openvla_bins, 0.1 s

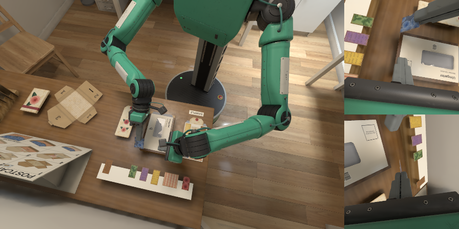R -138 95 693, -14 93 35, -14 33 -93, 0. L -45 142 692, -61 21 77, 18 -90 40, 0. Base. Camera 781, 0 -41 -91

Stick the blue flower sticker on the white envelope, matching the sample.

133 127 134 133 128 128 0 121 127 132 128 129 130 0 128 128 128
